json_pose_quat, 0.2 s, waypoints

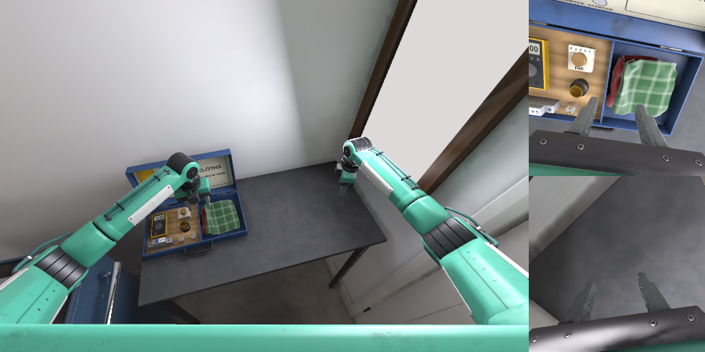R 693 -311 107, 0 0 -100, -97 24 0, 60. L 590 239 130, 1 -1 -100, 26 -96 1, 54. Base. Head 0 49. Camera 134 0 829, 65 0 -76, 0 -100 0
{"right": {"position": [0.693, -0.311, 0.107], "rotation": [0.001, 0.616, -0.787, 0.001], "gripper": 0.060}, "left": {"position": [0.590, 0.239, 0.130], "rotation": [0.005, 0.991, 0.133, 0.002], "gripper": 0.054}, "base": [0.000, 0.000, 0.000], "head": [0.002, 0.860]}

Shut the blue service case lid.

{"right": {"rotation": [0.000, 0.616, -0.788, 0.000]}, "left": {"position": [0.580, 0.239, 0.190], "rotation": [0.005, 0.991, 0.130, 0.001], "gripper": 0.065}, "base": [0.000, 0.000, -0.001], "head": [0.004, 0.859]}
